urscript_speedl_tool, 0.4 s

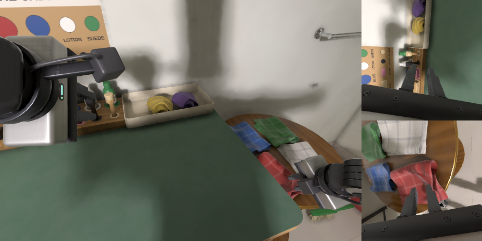R 336 448 296, 2 85 52, 34 49 -80, 20. L -156 156 247, -5 64 76, 3 77 -64, 24. Base. Head -10 37. Camera 1134, 0 60 80, 100 0 0

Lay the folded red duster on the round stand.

speedl(in_tool([0.013, -0.016, -0.065, 0.00, 0.00, 0.00]), a=5) # right
rq_move(209) # right
speedl(in_tool([0.000, 0.000, 0.000, 0.00, 0.00, 0.00]), a=5) # left
rq_move(200) # left
set_base([0.000, 0.000, 0.000])
set_head([0.00, 0.00])
